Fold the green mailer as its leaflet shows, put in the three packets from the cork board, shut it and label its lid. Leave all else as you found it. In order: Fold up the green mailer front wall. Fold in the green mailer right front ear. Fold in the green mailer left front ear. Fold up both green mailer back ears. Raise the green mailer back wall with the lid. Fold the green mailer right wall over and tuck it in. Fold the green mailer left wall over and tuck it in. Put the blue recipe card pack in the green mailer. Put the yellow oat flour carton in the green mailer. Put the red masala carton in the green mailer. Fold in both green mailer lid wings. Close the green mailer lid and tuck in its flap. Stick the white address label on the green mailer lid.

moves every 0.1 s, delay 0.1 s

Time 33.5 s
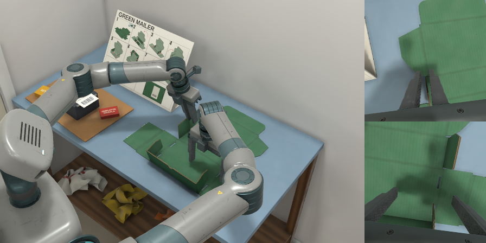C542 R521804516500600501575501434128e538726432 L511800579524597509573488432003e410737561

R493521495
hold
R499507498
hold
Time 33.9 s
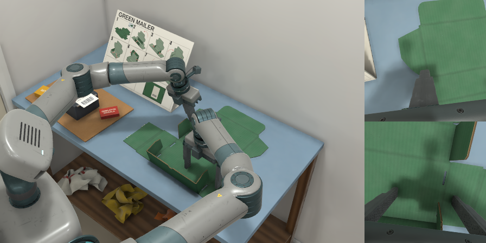C542 R518809515500600501575500434128e538730432 L511800578525596510573488432000e410737561

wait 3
R499512498 L499498498
R499516498 L497498496501500500500
R499517498 L496499495
L495499494
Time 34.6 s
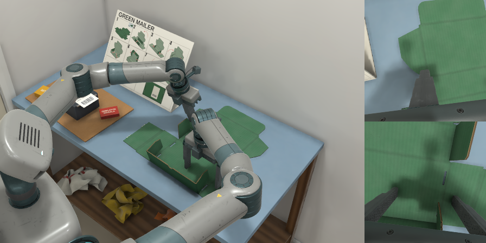C542 R518809515500600501575500434128e537731432 L510799578525596510573488432000e409737561

L494497493
L492493490
L489489487
L487486484
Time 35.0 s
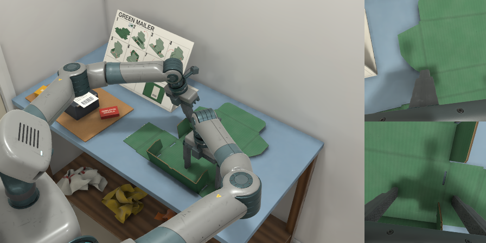C542 R518809515500600500575500434128e537731432 L509798576526596511573488432000e407737562

L485485481500501500500
L482486479
L480489477e482492505
Re498507501 L479493476499500501500e483494505
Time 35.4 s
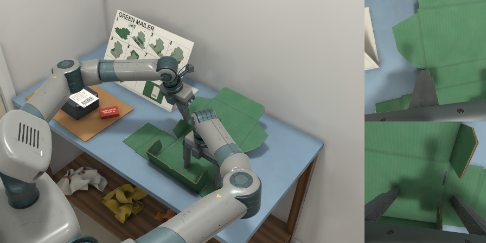C542 R518809514500600500575500434128e537731432 L505792572527595512572488432000e402735563

L479498475
L479502475499500501500
L480507476
L481510479500500501500
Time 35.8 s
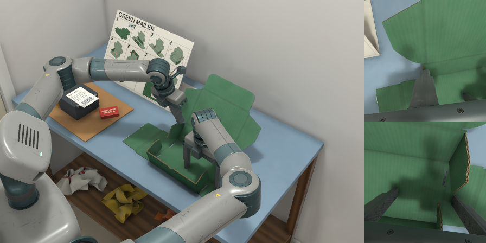C542 R518809514500600500575500434128e537730432 L497789563528595513572488432000e394733565

L485514482
R500515497 L488517486
R502502490 L493515492
R506486481 L497513496
